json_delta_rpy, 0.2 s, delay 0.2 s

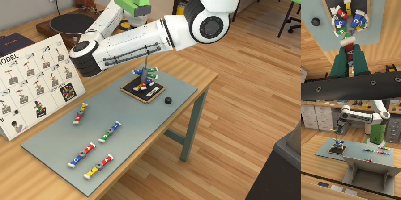R 716 -90 1040, 11 -33 -94, 95 32 0, 15. Base. Camera -176 612 1683, 58 -51 -63, -59 -80 10

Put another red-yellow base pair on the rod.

{"arm": {"position": {"x": 0.0, "y": -0.4, "z": -15.7}, "grip": 0.00}}
